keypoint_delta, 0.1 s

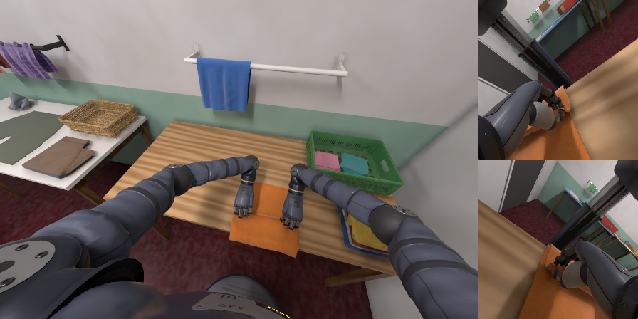R 222 680 249, -5 98 -19, -24 -19 -95, 1, tips 16 43 122, 21 60 126, 5 56 125, -12 51 121, -28 54 110. L 1 681 303, -4 98 -18, 23 19 95, 3, tips 15 -40 123, 21 -57 125, 4 -59 125, -12 -54 122, -28 -56 109. Base. Head 14 48. Camera 713, 0 74 67, 100 0 0

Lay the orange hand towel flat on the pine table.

R501502500498498495500500504t500497500i500498498m500504499r500507501l500506500 L501502500497498497499500505t501502499i500498499m500498500r499494500l500494500 B500500500 E499500
